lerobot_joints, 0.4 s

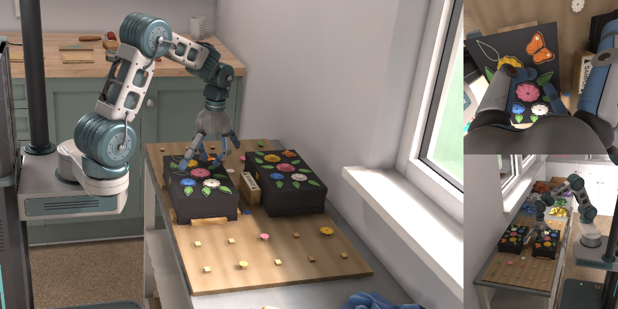R joints 73 -104 19 106 -2 55 87, 424 40 125, -1 1 -100, 59 -81 -2, 25, tips 0 -23 157, 122 0 139, 0 21 157, -123 0 139. Torso joints 535. Base. Camera 45 -1431 837, 26 87 -42, 96 -26 7
{"j1.pos": 72.5, "j2.pos": -103.9, "j3.pos": 19.0, "j4.pos": 106.5, "j5.pos": -1.6, "j6.pos": 54.9, "j7.pos": 86.7, "grip.pos": 16, "thumb_x.pos": 0.0, "thumb_y.pos": -23.4, "thumb_z.pos": 157.5, "index_x.pos": 122.4, "index_y.pos": 0.0, "index_z.pos": 139.3, "middle_x.pos": 0.0, "middle_y.pos": 20.7, "middle_z.pos": 157.0, "ring_x.pos": -123.2, "ring_y.pos": 0.0, "ring_z.pos": 138.9, "t1.pos": 535.5, "forward.pos": 0.0, "left.pos": 0.0, "turn_left.pos": 0.0}

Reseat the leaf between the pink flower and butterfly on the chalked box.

{"j1.pos": 72.2, "j2.pos": -104.0, "j3.pos": 19.9, "j4.pos": 107.0, "j5.pos": -3.4, "j6.pos": 53.5, "j7.pos": 88.6, "grip.pos": 15, "thumb_x.pos": 0.0, "thumb_y.pos": -21.3, "thumb_z.pos": 157.5, "index_x.pos": 124.5, "index_y.pos": 0.0, "index_z.pos": 138.4, "middle_x.pos": 0.0, "middle_y.pos": 21.3, "middle_z.pos": 157.8, "ring_x.pos": -123.9, "ring_y.pos": 0.0, "ring_z.pos": 138.2, "t1.pos": 535.5, "forward.pos": 0.0, "left.pos": 0.0, "turn_left.pos": 0.0}
